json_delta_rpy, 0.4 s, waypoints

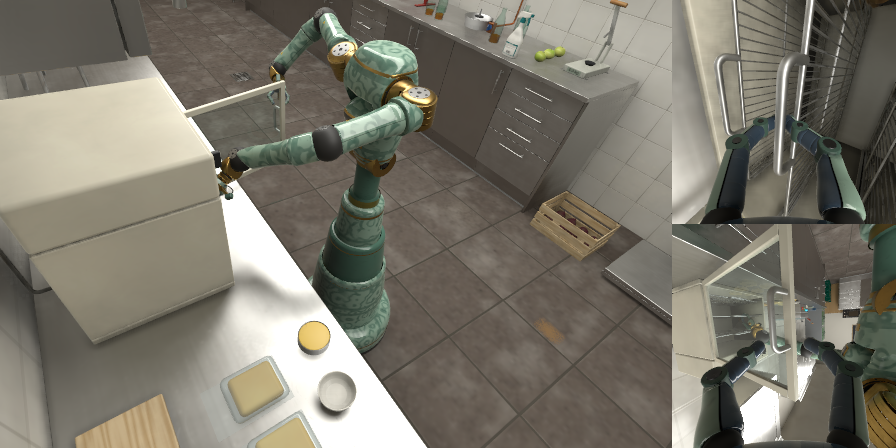R 168 -366 182, 40 85 -34, -90 43 0, 31, tips 0 -21 96, 0 21 97. L 597 3 137, 78 11 -61, 62 0 79, 0, tips 0 3 97, 0 -6 97. Camera 753 797 844, -45 -56 -70, -83 55 9

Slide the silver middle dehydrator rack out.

{"right": {"position": {"x": 0.3, "y": 0.2, "z": -0.2}, "grip": 0.34, "thumb": {"thumb_x": 0.0, "thumb_y": 0.8, "thumb_z": 0.0}, "index": {"index_x": 0.0, "index_y": -0.4, "index_z": 0.0}}, "left": {"position": {"x": -15.1, "y": -0.1, "z": 0.8}, "thumb": {"thumb_x": 0.0, "thumb_y": -26.9, "thumb_z": -24.0}, "index": {"index_x": 0.0, "index_y": 35.5, "index_z": -39.0}}}
